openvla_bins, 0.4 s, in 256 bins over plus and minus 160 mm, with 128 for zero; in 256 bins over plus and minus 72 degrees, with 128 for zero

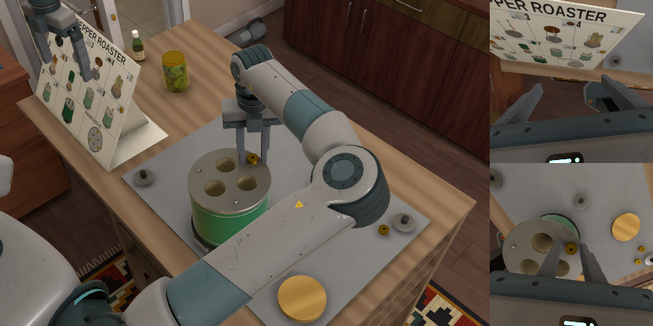R 18 -14 1133, 1 66 75, 100 -8 5, 39. L -446 -242 1232, 1 66 75, 84 40 -36, 128. Base. Camera 1056, -1 -66 -75

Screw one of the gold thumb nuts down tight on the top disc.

128 128 128 128 131 132 40 128 128 128 128 128 128 255 128 128 128
